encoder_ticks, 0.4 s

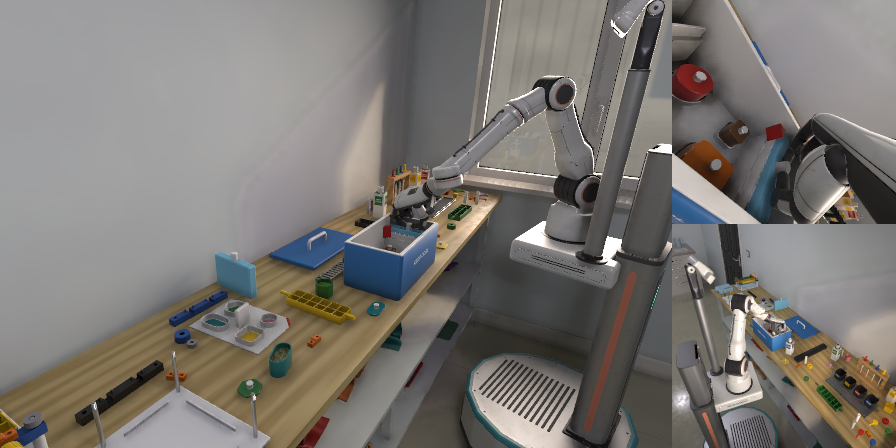R joints -58 23 110 -79 61 63, 487 366 124, 14 -42 -89, 97 22 5, 4, tips 24 49 154, 25 84 157, 9 64 89, -14 61 79, -31 59 72. Torso joints 568. Base. Camera -318 1581 666, 65 -67 -35, -71 -70 2
1387,2304,3300,1152,2747,2760,4,24,49,154,25,84,157,9,64,89,-14,61,79,-31,59,72,568,0,0,2048

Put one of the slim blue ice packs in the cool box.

1385,2309,3301,1150,2745,2767,9,25,44,154,25,88,156,9,63,89,-13,61,79,-31,59,72,568,0,0,2048
